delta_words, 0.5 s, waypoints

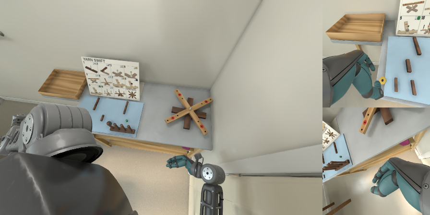R 41 707 49, -94 33 -11, 22 80 55, 10, tips 15 34 125, 21 59 125, 4 59 125, -12 60 122. L -692 830 341, 45 89 -8, 32 -24 -92, 20, tips 16 -23 106, 17 -71 108, 6 -44 74, -10 -40 66. Base. Head 61 62. Camera 879, 0 88 47, 100 0 0

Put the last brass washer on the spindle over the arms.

R right 0t500500499i500500500m500500500r500500500 L right 10 down 23 near 2 tipaway 0 close 5t501496499i501504499m500500499r500500499 B500500500 E500500
